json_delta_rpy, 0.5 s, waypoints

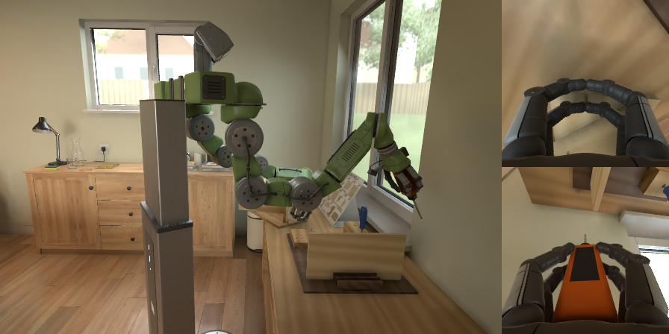R 587 -420 1102, 53 -19 -83, 34 94 1, 29, tips 19 -22 145, 18 23 144, -18 26 146, -18 -25 146. L 653 188 759, 0 4 -100, -100 -10 0, 0, tips 18 6 131, 18 -6 131, -18 -6 129, -18 6 129. Base. Camera -334 -966 1362, 49 85 -20, 87 -50 1

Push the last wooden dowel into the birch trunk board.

{"right": {"position": {"x": 2.0, "y": 0.8, "z": 0.0}, "rotation": {"roll": 0.0, "pitch": 0.1, "yaw": 0.0}, "grip": 0.11, "thumb": {"thumb_x": -1.0, "thumb_y": 34.3, "thumb_z": -17.4}, "index": {"index_x": 1.0, "index_y": -49.0, "index_z": -36.0}, "middle": {"middle_x": 2.0, "middle_y": -50.0, "middle_z": -28.1}, "ring": {"ring_x": 2.0, "ring_y": 50.0, "ring_z": -32.0}}, "left": {"position": {"x": -1.2, "y": -0.7, "z": 13.8}, "rotation": {"roll": -0.4, "pitch": 0.3, "yaw": -0.1}, "thumb": {"thumb_x": 0.0, "thumb_y": -1.0, "thumb_z": -1.0}, "index": {"index_x": 0.0, "index_y": 3.1, "index_z": -2.0}, "middle": {"middle_x": 0.0, "middle_y": 1.0, "middle_z": 0.7}, "ring": {"ring_x": 0.0, "ring_y": -3.5, "ring_z": 0.1}}, "base": {"forward": 0.2, "left": 0.0, "turn_left": 0.0}}
